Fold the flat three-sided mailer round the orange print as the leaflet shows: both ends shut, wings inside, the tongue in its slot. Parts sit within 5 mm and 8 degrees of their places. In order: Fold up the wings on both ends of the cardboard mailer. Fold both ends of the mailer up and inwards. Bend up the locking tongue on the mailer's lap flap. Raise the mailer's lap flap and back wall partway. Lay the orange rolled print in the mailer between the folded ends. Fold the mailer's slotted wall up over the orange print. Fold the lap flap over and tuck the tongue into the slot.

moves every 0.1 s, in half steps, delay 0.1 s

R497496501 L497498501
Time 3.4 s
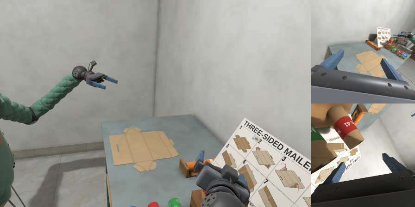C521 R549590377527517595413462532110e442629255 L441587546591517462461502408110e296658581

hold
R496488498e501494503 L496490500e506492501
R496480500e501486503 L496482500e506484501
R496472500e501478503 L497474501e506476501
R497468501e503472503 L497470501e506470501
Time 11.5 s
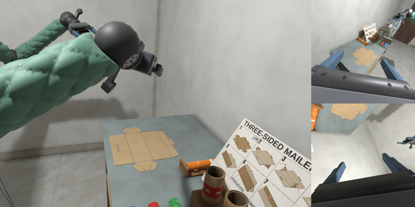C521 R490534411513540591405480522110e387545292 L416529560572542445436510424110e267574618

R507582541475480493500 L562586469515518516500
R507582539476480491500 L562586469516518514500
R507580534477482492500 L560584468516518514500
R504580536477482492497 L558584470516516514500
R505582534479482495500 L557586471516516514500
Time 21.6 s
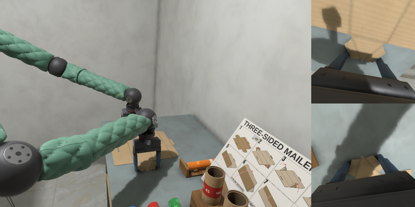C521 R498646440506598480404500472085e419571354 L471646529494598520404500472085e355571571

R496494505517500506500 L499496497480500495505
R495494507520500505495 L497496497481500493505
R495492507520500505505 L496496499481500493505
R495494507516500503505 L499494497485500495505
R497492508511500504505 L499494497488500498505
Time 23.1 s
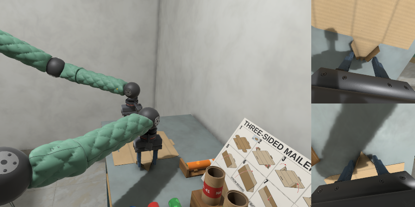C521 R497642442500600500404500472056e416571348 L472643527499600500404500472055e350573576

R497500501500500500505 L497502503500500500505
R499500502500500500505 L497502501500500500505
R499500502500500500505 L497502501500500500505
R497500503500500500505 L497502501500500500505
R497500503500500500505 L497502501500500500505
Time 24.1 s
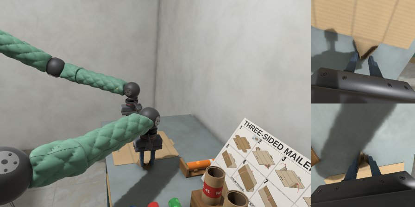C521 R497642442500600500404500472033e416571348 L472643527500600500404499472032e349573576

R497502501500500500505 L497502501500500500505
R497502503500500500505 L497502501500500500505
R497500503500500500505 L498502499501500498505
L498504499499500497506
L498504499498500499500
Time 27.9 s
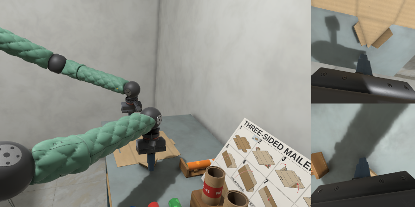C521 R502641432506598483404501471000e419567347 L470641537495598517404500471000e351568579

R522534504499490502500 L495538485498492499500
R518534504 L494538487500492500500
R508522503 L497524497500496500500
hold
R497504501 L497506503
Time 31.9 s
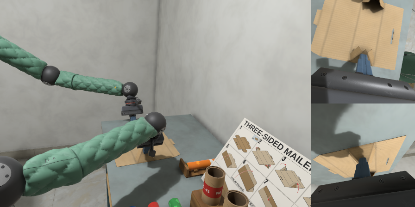C521 R494637459484588544406500467000e412578349 L477638508515589456406499467000e343585571

hold
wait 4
R503492486 L492492516
R511484468 L487484536
R519482454 L484484552
R519488454 L483490553498500499500
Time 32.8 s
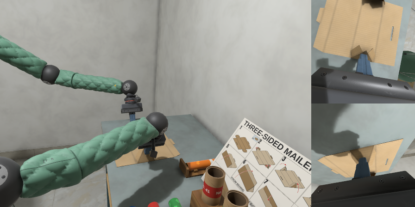C521 R497635453484588544406500467000e412576346 L475635514515589456406500467000e340584575

R516484448e494494476 L480486557
R514472448500498500500 L476476555
R512452479498488495500 L484462526
R514438514493476489500 L496454494499500497500
R521448537491462484500 L505460468498500493500
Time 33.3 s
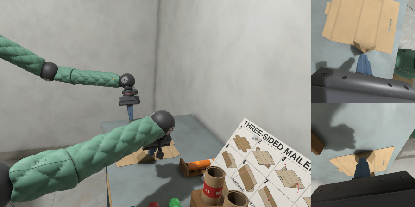C521 R501627444484589543408502462000e412573340 L472628523515588456406500467000e336582582

R530470540490454480500 L508478454499500491500
R537484541489448477500 L510490442499500491500e552506438
R535488538487448476500 L509496439497500490500
R534486535487448476500 L508498441498500489500
R536486536489448477500 L508496441498500487500
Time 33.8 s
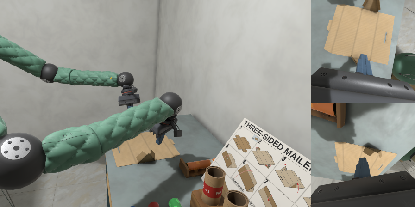C521 R509621454487595528433512426000e422566354 L475624510522586454406507467000e337584579

R537488539489448477500 L508504441500500487500
R538496543489448477500 L509512444500500487500
R539506552487448476500 L512520447501500485500
R540518561488448474500 L516528450503500486500
R541532570490446475500 L515534452503500486500
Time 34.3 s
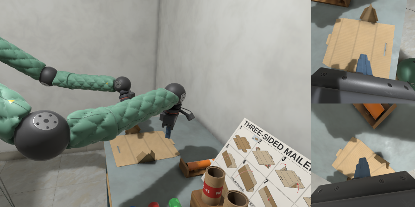C521 R520620465497599514477513403000e430559369 L478626495532584455407518467000e339587573

R544542573489448477500 L514534456505500487500e545512422
R542546579489450477500 L513538458505500487500
R541550581489450477500 L512542460505500487500
R533558563492460480500 L507546475
R520564545495470485500 L503544486500500494500
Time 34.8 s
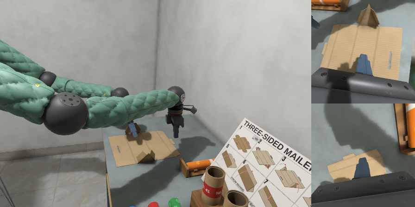C521 R532632484512599506524503403000e434556393 L482636484541581459410529469000e340592565

R509560522496484492500e483526560 L499538497
R501544509e483522541 L498532499
R496528501 L497528501
L497530501
L499530502
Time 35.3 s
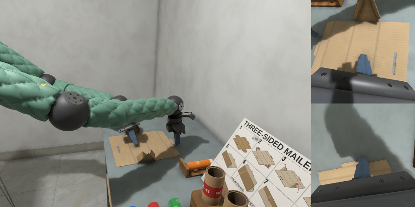C521 R534643488516599506534500406000e432560404 L482644483542581458410531469000e339595561

L499530502
L501532504
hold
hold
R499516502499500504500
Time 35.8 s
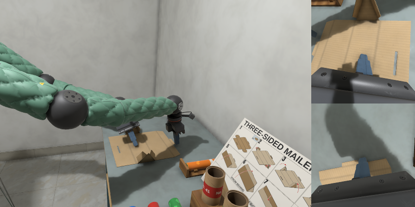C521 R534643488516599506533500406000e432560406 L482645483543580458410532468000e339595560

R499526502498500506500
R497524501496500505500
R496516501496500505500
R487510495
R479510493 L501532503
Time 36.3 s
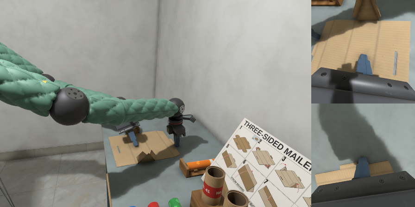C521 R534647488512599504533500406000e431560411 L482645483543580457410531468000e339595560

R479508493
R485504495
R486500497501500498500
R485492499502500494500
R486482497503500491500
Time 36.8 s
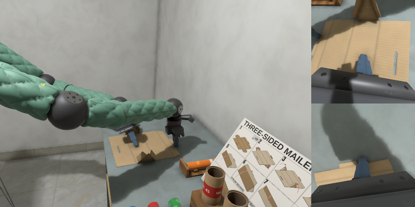C521 R533647487515599505533500406000e431561407 L482645483542580457410531468000e339595560

R486472497505500487500
R484468497505500480500
R482464496507500475500
R479464495509500474500
R477466494508500477500
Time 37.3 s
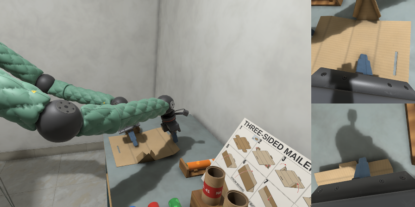C521 R532638487535593512533500405000e431562392 L482645483542580457410531469000e339595560

R478478496505500487500
R484494498
hold
hold
hold
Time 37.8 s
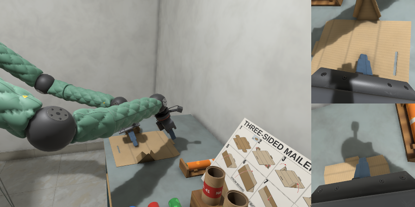C521 R529634486543589515532500405000e430563382 L482645483543580457410531469000e339595560

hold
hold
R498502499
hold
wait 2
R506510506497498508500
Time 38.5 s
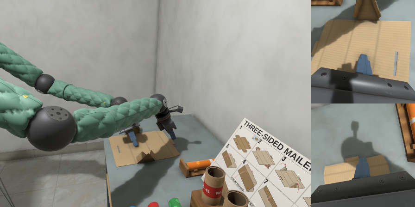C521 R529634486542589515532500405000e430562382 L482645483542580457410531469000e339595560

R516520510495498515500
R521524512493500521500
R518524510492500523500
R511528506491500524500
R501536503488500528500
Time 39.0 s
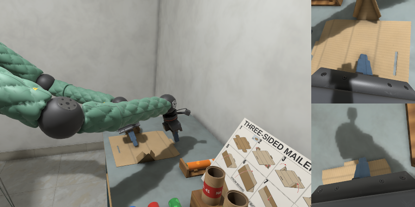C521 R534639488528595510533500406000e432560394 L482645483542580457410531469000e339595560

R497534501489500524500
R495528502494500517500
R494524498496500511500
R494516500 L501532503
R488508498499500502500
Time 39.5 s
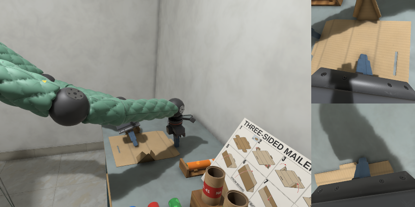C521 R534647487512599504533500406000e432559410 L482645483542580457410531469000e339595560

R479508495
R481506493
R484504497
R485498499498500499500e494514492
R485492499499500496500
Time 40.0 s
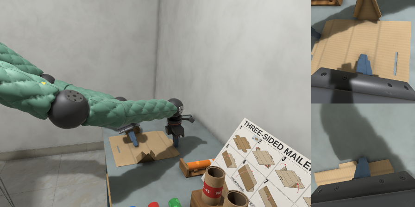C521 R532647487513599505533500406000e432560407 L482645483542580457410531469000e339595560

R485482499503500491500
R484474498505500485500
R482468496507498479500
R480466495508498477500
R478464496509500476500
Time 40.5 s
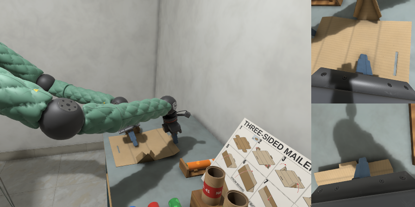C521 R532639486532594511533500406000e431562391 L482645483542580457410531469000e339595561

R476466496506500477500
R479480499505500487500
R485496501501500498500
R489506502
R489508502
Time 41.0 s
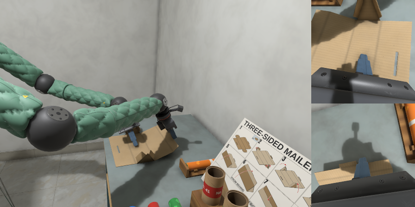C521 R530633486544589515532500405000e430562382 L482645483543580457410531469000e339595560

R491510501498498506500
R497524503494498517500
R504538506489500530500
R509546510489500532500
R513542511491500526500
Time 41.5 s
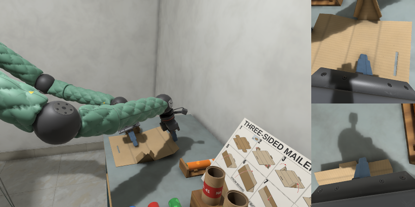C521 R531638486532594511533500406000e431561389 L482645483542580457410531469000e339595560

R522530514493500519500
R527516520495500513500
R511508542
R489508560
R483506549
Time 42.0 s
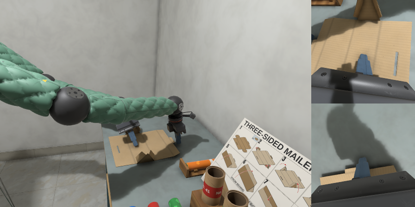C521 R536644493519598507533501406000e432559410 L482645483542580457410531469000e339595560

hold
R499500502
hold
hold
hold
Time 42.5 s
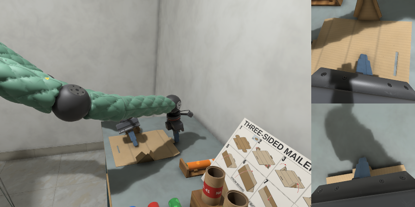C521 R535645497520598507533500406000e431558416 L482645483542580457410531469000e339595560

R494500500
R491500495500502500500
R489502494
R487500495
R487498500
R490494499
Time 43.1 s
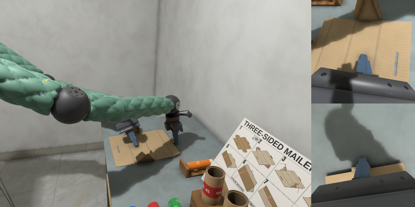C521 R533645496520598507532500405000e431559412 L482645483542580457410531469000e339595560

R486496497
R484500497
R482506496
R482510496
R482508496497500503500
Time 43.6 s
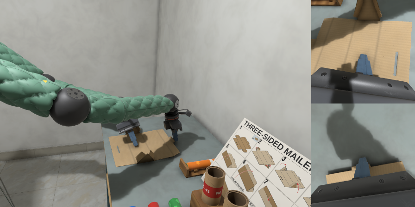C521 R533643496521597508532500405000e432559409 L482645483542580457410531469000e339595560

R486502497
R486502497
R486502497
R486504497e494516487
R486506497
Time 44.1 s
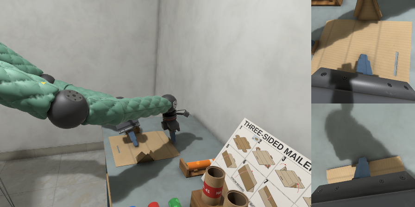C521 R529644495520598507532500405000e431561406 L482645483542580457410531469000e339595560

R486510497
R488508498
R490514499
R494516498
R496514499
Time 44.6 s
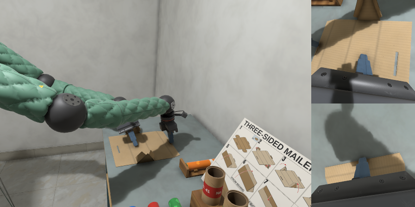C521 R527645494520598506532500405000e431562405 L482645483542580457410531469000e339595560

hold
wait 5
R498508499
R500500500
R506490502
R513486507499500502500
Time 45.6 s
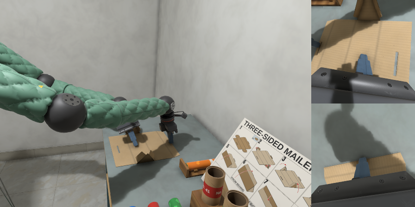C521 R527646494520598506532500405000e430562405 L482645483542580457410531469000e339595560

R518488509499500504500
R520494505497500508500
R517500493497500509500
R515506469496500511500
R516508450496500511500
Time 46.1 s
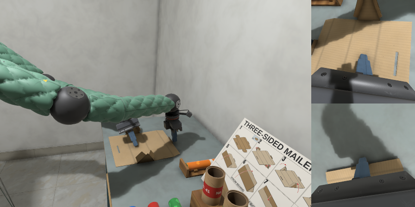C521 R532644494515599505532500405000e431559413 L482645483542580457410531469000e339595560

R510504459
R502502484
hold
hold
hold
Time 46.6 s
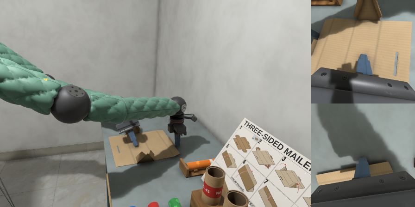C521 R534645487510599504532500405000e432558412 L482645483542580457410531469000e339595560

R480506495498500506500
R466514488497500508500
R464514487
R467508491
R477496498498500506500
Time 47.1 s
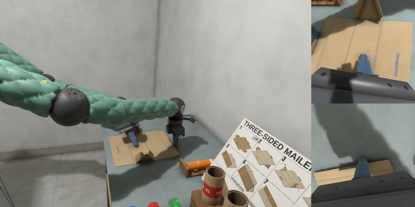C521 R532646486509600503532500405000e432559408 L482645483542580457410530469000e339595560

R487484506
R489466507
R488452504
R484444498
R475444498e504496459
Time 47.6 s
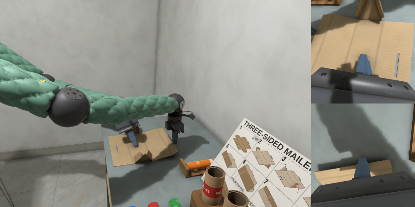C521 R530639485507600502532500405000e433557404 L482645483542580457410530469000e339595560

R467446497505500504500e501504443
R460446499509500503500e499506432
R456450497513498505500
R449456495513498507500
R443462488513500507500
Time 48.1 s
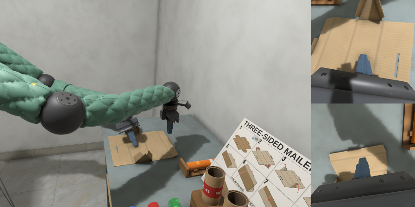C521 R520624484505599509532507406000e434556387 L482645483542580457410530469000e339595560

R435464485515500505500
R428470481515498505500
R432482482513498507500
R487498500
R552516521503500503500
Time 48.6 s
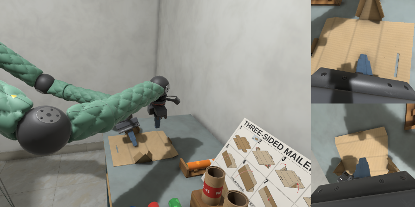C521 R505616480501598520532519407000e431558371 L482645483542580457410530469000e339595560

R583530534e509502569
R582540531e506504572
R564532523
R546520514
R525508507
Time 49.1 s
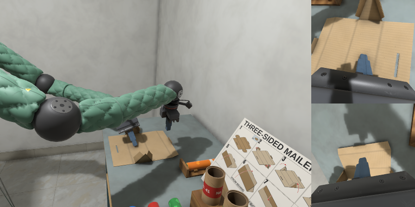C521 R523623486499598522532521408000e433557390 L482645483541580457410530469000e339595560

R509502503
hold
hold
hold
R524542504489504496500
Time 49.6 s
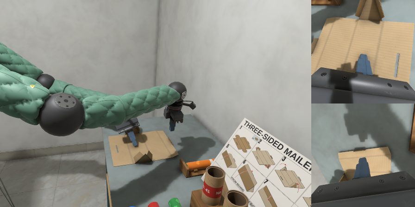C521 R525623486500598522532521408000e434557392 L482645483542580457410530469000e339595560

R547580504477506492500
R540604501472506490500
R520602492474504491500
R502578488483502494500
R493540489492502497500
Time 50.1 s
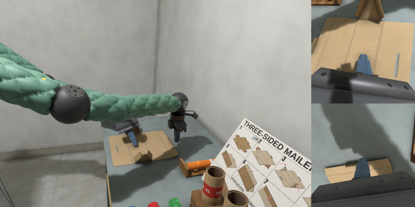C521 R533642487505600505529503404000e433557410 L482645483542580457410530469000e339595560

R488514492
R484504497
R485502499
R489502500
R489500502
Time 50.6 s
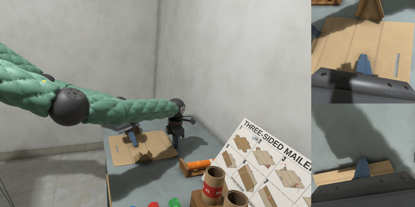C521 R531647485507600502528500404000e432559409 L482645483542580457410530469000e339595560

R489494502
R487488502
R487482502
R483480500
R481480500
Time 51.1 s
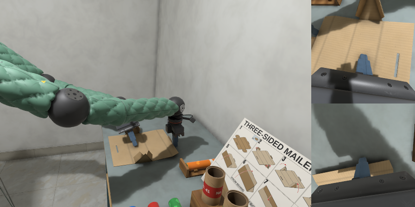C521 R531643484508600502528500404000e433558405 L482645483542580457410530469000e339595561

R484488498
hold
hold
hold
R485492499
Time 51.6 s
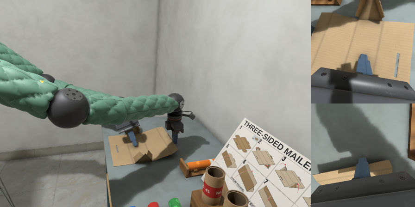C521 R530640484508600502528500404000e433557403 L482645483542580457410530469000e339595561

R482476496e498506482
R477464494
R470460494
R463456495505500504500
R456456497511498506500
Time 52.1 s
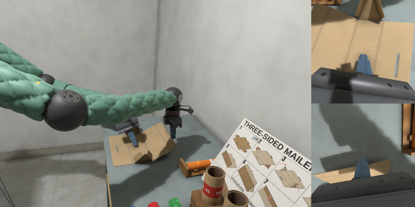C521 R527631483508600503528500404000e434556398 L482645483542580457410530469000e339595560

R449458499513498507500
R444460497513498507500
R435462492513498507500
R430464488514498507500
R424472486514498507500
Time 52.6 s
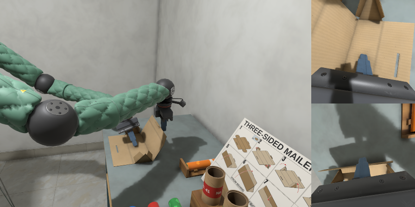C521 R513620481504599514529513405000e433557380 L482645483542580457410530469000e339595560

R431482486513500507500
R487498500507500505500
R551514518
R582528531e508504562
R583540530
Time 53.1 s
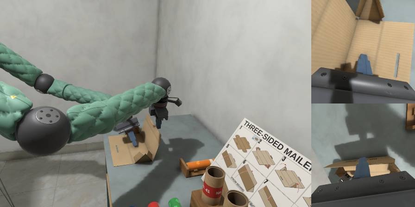C521 R511618481501598522529521407000e431558373 L482645483542580457410530469000e339595560

R567532522
R548518513
R526508505
R509504503
hold
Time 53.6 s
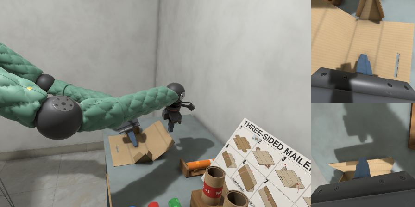C521 R524624485500598522529521407000e433557388 L482645483542580457410530469000e339595560

hold
hold
R501486503 L503516503
R501468503 L501498503
R499452502 L499472502
R490448499502502501500 L497448501e540480470
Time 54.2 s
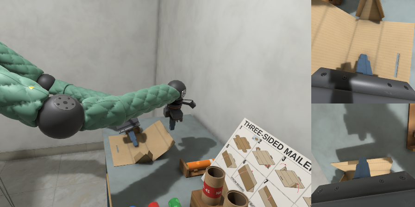C521 R525620485501598522529521407000e434556388 L482645483542581458410530469000e339595561

R483456488509522503500 L494440504e542480470
R482474474516542510500 L494450504
R482490468519552513500 L496462505
R487492470519556513500 L500466506
R489498471519556513500 L499468508
